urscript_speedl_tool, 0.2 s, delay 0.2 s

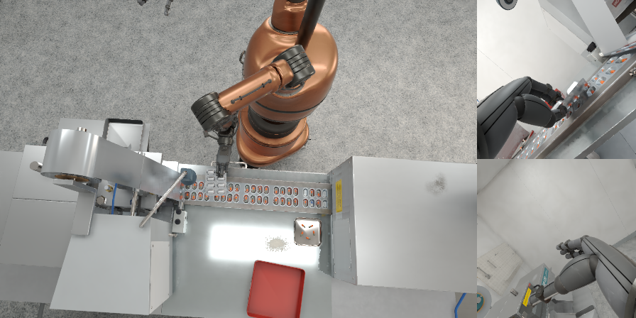R -245 801 697, -52 2 -85, -85 -1 52, 81, tips 13 -10 103, 18 89 104, 3 90 105, -11 90 102. L -51 1228 268, -5 77 -64, 5 64 77, 1, tips 14 -36 102, 19 -50 104, 5 -50 104, -9 -34 52. Camera 1275, 2 97 26, 100 -2 0

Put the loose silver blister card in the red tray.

speedl(in_tool([0.000, 0.000, 0.000, 0.00, 0.00, 0.00]), a=5) # right
rq_move(0) # right
set_thumb([0.000, 0.000, 0.000]) # right
set_index([0.000, 0.000, 0.000]) # right
set_middle([0.000, 0.000, 0.000]) # right
set_ring([0.000, 0.000, 0.000]) # right
speedl(in_tool([0.003, -0.093, -0.023, 0.08, -0.01, 0.02]), a=5) # left
rq_move(255) # left
set_thumb([0.000, -0.012, 0.000]) # left
set_index([0.000, 0.000, 0.000]) # left
set_middle([0.000, -0.003, 0.004]) # left
set_ring([0.000, -0.005, -0.008]) # left
